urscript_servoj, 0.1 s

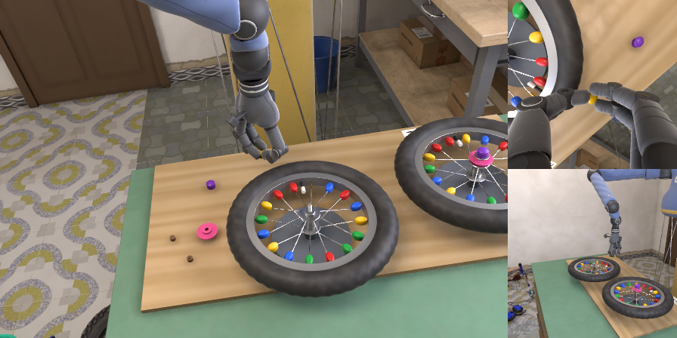R joints 88 38 -123 118 -60 -18 -43, 571 -193 111, 0 -1 -100, -87 -50 0, 2, tips 0 -15 158, 15 4 158, -15 15 160. Torso joints 877. Camera 1359 -313 789, -74 9 -67, 22 97 -11
servoj([1.5366, 0.6573, -2.1548, 2.0639, -1.0497, -0.3086, -0.7530])
rq_move(251)
set_thumb([0.000, -0.015, 0.158])
set_index([0.015, 0.004, 0.158])
set_middle([-0.015, 0.015, 0.160])
set_torso([0.877])

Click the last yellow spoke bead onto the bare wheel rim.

servoj([1.5706, 0.6054, -2.1672, 2.0273, -1.0340, -0.2635, -0.9916])
rq_move(255)
set_thumb([0.000, -0.011, 0.156])
set_middle([-0.015, 0.008, 0.157])
set_torso([0.878])
